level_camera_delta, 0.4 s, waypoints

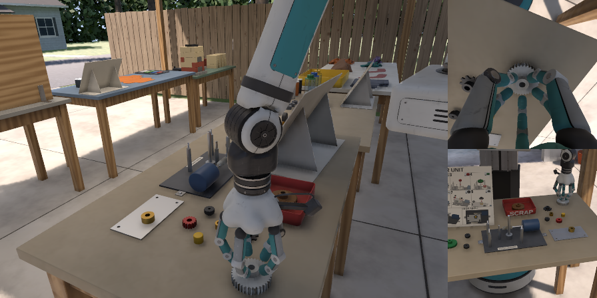R 40 392 437, 0 100 0, -89 0 -46, 38, tips 0 -27 147, 26 -8 147, 16 22 147, -16 22 147, -26 -8 147. Camera 438, -1 37 93, 100 3 0

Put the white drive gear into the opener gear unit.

R500514500499500500484t500508500i493502500m495493500r506493500l509503500
